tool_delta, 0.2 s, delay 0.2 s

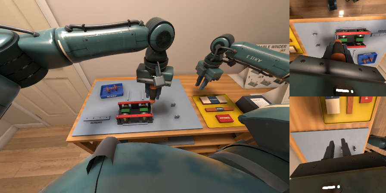R 296 341 397, 1 100 0, 23 0 -97, 23. L 32 277 267, 0 100 0, -98 0 20, 29. Base. Head -18 47. Camera 499, 0 73 68, 100 0 0

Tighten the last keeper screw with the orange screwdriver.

R500500500 L501501495500501512471 B500500500 E501500
